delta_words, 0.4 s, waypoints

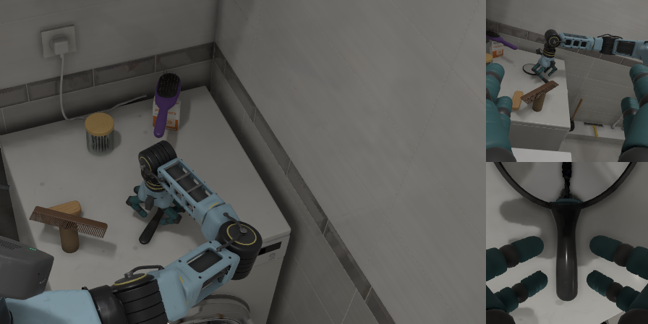R -52 1502 1102, 1 100 2, 93 0 -36, 35, tips 19 -26 110, 19 26 110, -19 26 110, -19 -26 110. L -504 1171 882, 94 9 34, 35 -28 -89, 112, tips 19 66 131, 19 -66 131, -19 -66 131, -19 66 131. Camera 1521, 8 75 65, 99 -11 0

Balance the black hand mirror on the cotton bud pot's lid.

R left 1 down 20 away 2 tipnear 1t500500500i500500500m500500500r500500500 L near 1
